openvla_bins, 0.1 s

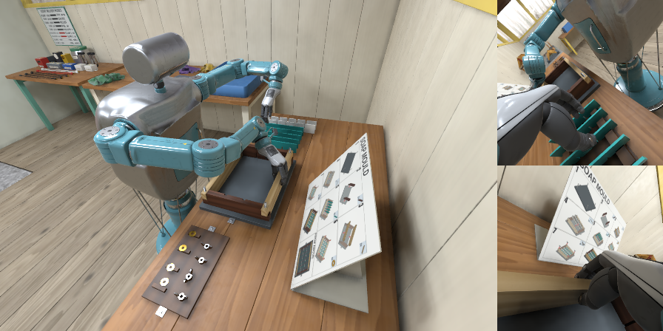R 127 49 890, 23 85 47, 44 34 -83, 8, tips -4 37 121, 23 52 125, 3 68 129. L 94 -237 1131, 6 74 66, 41 -62 66, 45, tips 15 -17 125, 21 -76 125, 4 -77 125. Base. Camera 660, -7 -78 -63

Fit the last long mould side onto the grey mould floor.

128 129 128 128 128 128 1 117 110 136 130 135 132 127 139 133 128 128 128 128 128 128 119 128 128 128 128 128 128 128 128 128 128 128 128
